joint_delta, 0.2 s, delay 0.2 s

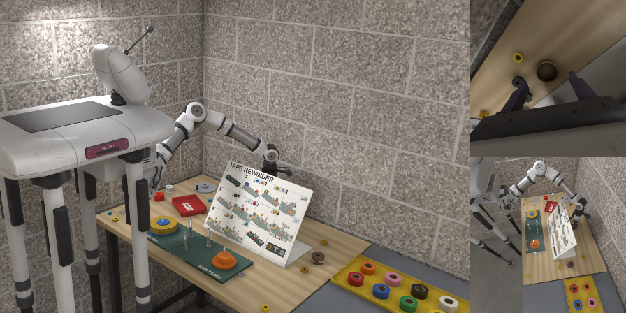R joints -17 123 131 86 48 59 -15, 801 -143 84, 1 0 -100, -50 -87 -1, 80. Torso joints 636. Base. Camera -660 -1250 996, 69 62 -36, 68 -73 3

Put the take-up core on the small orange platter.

R469422451504606504451500 T501 B500500500
